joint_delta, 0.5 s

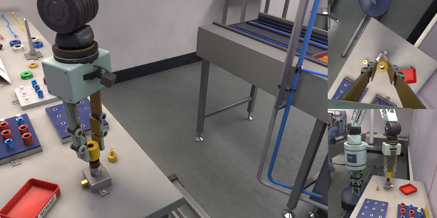R joints -43 42 101 0 36 -163, 610 536 129, 0 1 -100, -42 91 1, 39. Torso joints 223. Camera 37 687 601, 71 -45 -54, -54 -84 1

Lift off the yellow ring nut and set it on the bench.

R442514477499517931490
